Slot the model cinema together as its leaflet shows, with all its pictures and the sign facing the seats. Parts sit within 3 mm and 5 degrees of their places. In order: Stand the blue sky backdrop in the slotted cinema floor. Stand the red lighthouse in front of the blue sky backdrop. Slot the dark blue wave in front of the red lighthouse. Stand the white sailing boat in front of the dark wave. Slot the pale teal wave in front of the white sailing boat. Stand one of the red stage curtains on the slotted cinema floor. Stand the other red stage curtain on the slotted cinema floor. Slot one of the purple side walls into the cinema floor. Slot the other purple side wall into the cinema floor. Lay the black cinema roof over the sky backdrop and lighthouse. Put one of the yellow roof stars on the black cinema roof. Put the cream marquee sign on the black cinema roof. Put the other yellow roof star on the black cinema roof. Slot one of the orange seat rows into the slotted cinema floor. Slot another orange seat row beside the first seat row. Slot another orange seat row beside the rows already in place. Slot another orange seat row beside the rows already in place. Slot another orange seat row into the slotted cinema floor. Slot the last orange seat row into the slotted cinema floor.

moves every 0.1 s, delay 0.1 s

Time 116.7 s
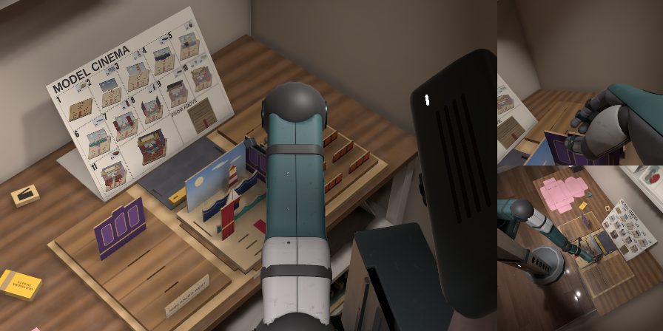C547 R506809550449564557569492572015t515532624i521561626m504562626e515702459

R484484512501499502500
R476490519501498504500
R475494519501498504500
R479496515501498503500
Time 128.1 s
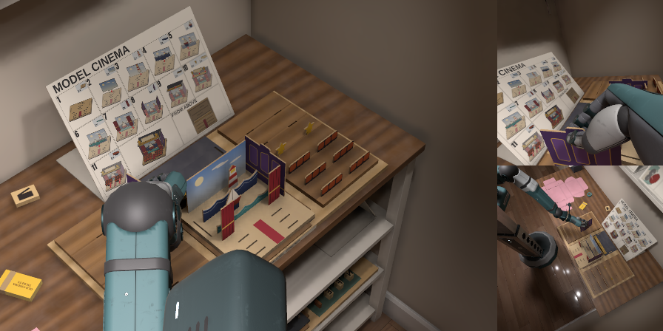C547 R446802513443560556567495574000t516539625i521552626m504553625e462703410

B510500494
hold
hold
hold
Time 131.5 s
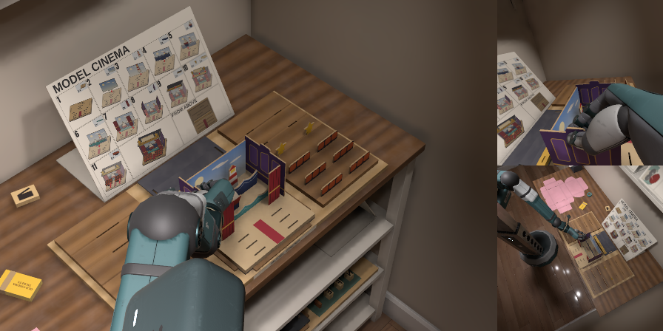C547 R471810516453563562577494563000t515539624i521552626m504553625e470711411

hold
hold
R501501499
R501502499
R501505499500501501500
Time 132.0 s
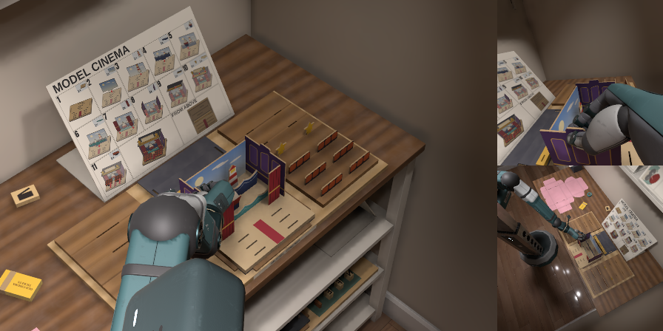C547 R472811516453563563577494563000t515539624i521552626m504553625e470711412

R501506500
hold
hold
R500500499
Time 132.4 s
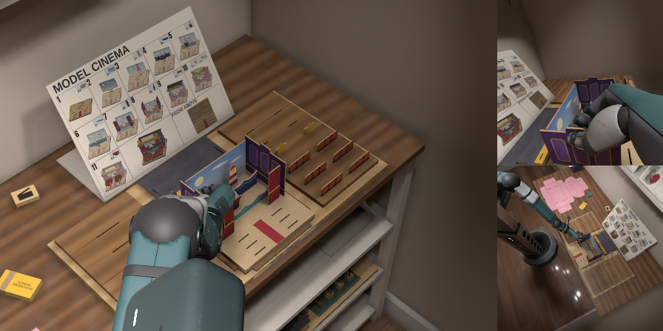C547 R472813516453562563578495563000t515539624i521552626m504553625e470713412

hold
Rt500508497i500496498m500498499
Rt500503499i500499499m500499499
Rt500499500i500501500m500501500
Rt500497500i500503500m500503500
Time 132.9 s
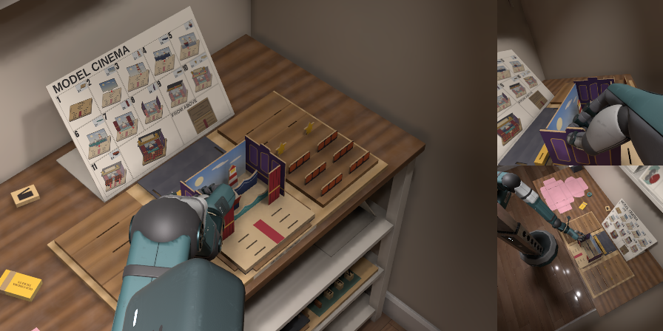C547 R472813516453562563578495563000t515538624i522553626m504554625e470713412

Rt500495500i500505500m500505500
Rt500492500i500511500m500508500
Rt500496500i500508500
hold
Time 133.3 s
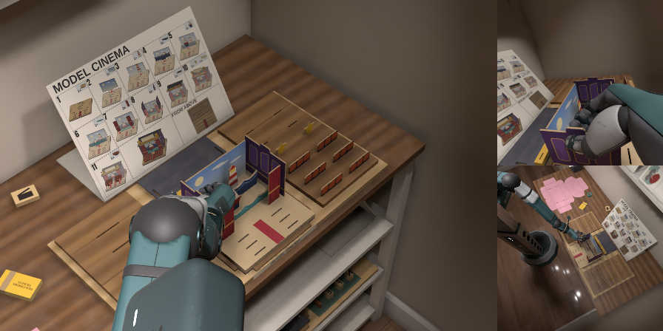C547 R472813516453562563578495563013t515532624i521560626m504560625e470713412

R500499500m500501500
R500494500i500499500
R501487500
R501482500
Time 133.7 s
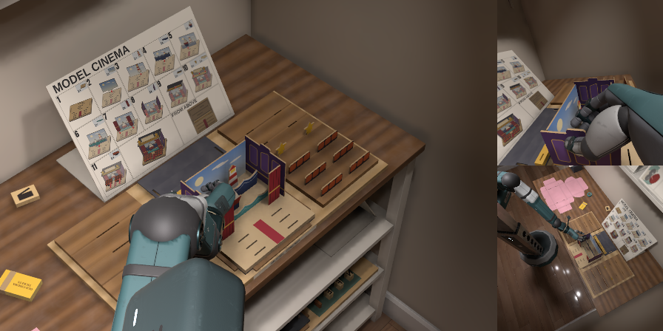C547 R472811516453562563578495563015t515531624i521562626m504562625e470712412

R500481500
R499481500
R499484500
R500490500
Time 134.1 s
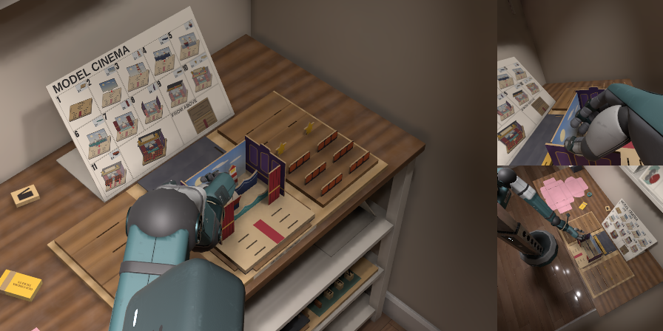C547 R472803516453562563578495563015t515531624i521561626m504562625e470705410

hold
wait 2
Rt500499501i500503501
Rt500490502i499513502m501493494
Rt500475502i497529502m501482476
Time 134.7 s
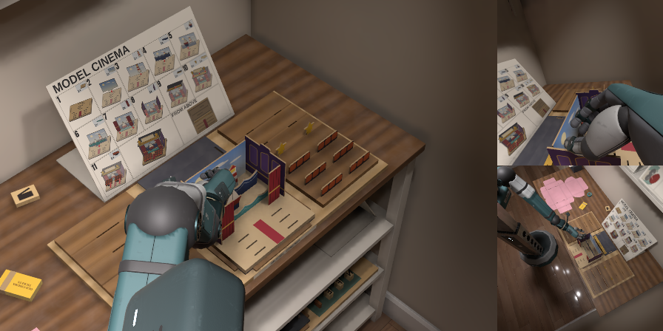C547 R472802516453562563578495563016t515531624i521562626m504562625e470704409

Rt500464499i496537498m502481459
Rt500466497i495531496m501490463
Rm501500475
Rm501501488
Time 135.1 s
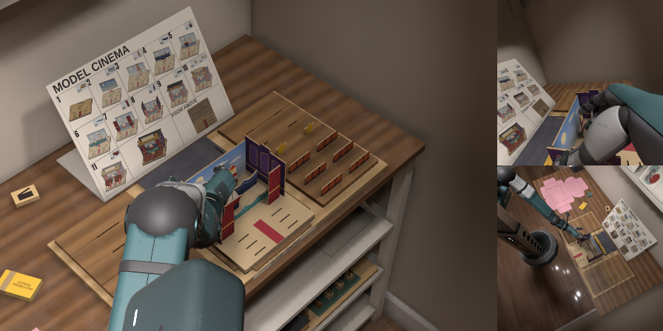C547 R472802516453562563578495563057t515498625i518599626m506542587e470704409

hold
Rm500500497
hold
R498499499499499498500t500511501i499483501
